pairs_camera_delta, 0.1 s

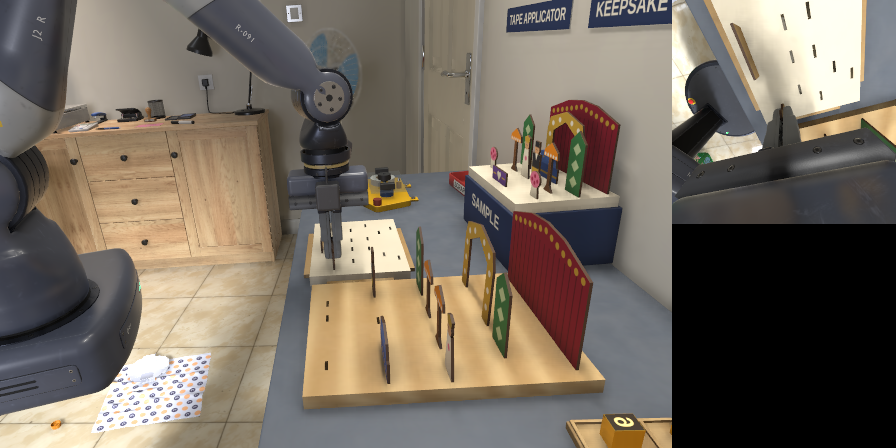R -5 37 679, 7 93 36, 100 -7 -2, 2. Base. Camera 336, -7 -93 -37

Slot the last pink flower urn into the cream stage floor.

position x=+0 y=+3 z=+1 grip=-2
